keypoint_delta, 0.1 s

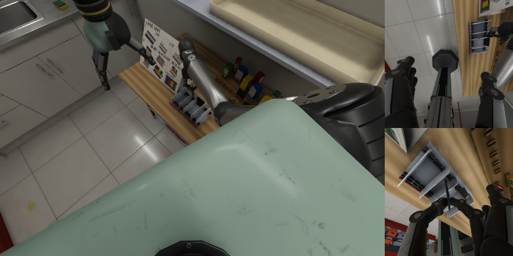R 4 667 548, 12 98 -15, 98 -9 17, 0, tips 0 -9 144, 23 79 145, 0 7 146, -23 77 145. L -189 317 327, 0 100 0, 86 0 52, 126, tips 0 76 145, 23 -74 147, 0 -74 147, -23 -74 147. Base. Head -31 66. Camera 820, 0 91 40, 100 0 0

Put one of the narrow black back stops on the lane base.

R498501499501500499501500500t500510496i500501499m500485492r500501500 L500500500 B500500500
